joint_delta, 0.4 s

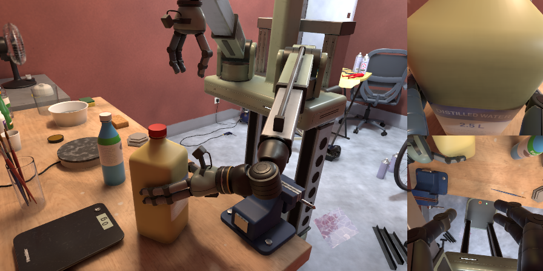R joints -34 114 265 0 -114 112, 569 181 380, 0 0 -100, 21 -98 0, 56, tips 0 -37 146, 12 36 147, -12 36 147. L joints 30 78 226 75 -87 -11, 718 278 150, 48 -84 -26, -87 -50 0, 121, tips 0 70 146, 12 -68 147, -12 -68 147. Torso joints 715. Camera 982 761 529, -56 -71 -43, -79 62 1

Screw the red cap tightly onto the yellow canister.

R500500500500500500501t500500500i500500500m500500500 L538510499493461500505t500505500i500494500m500494500
